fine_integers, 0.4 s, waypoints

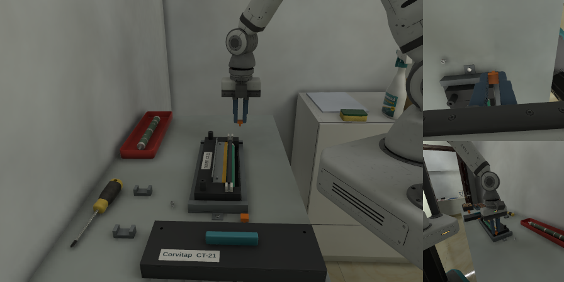R 446 248 86, 0 1 -100, -46 -89 -1, 15. Base. Camera -323 661 422, 84 -35 -43, -39 -92 -2
44585,24831,8573,-30477,7363,2,1505,0,0,0

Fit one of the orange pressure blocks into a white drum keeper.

41080,29810,8884,-30539,7507,7,995,64,1,7
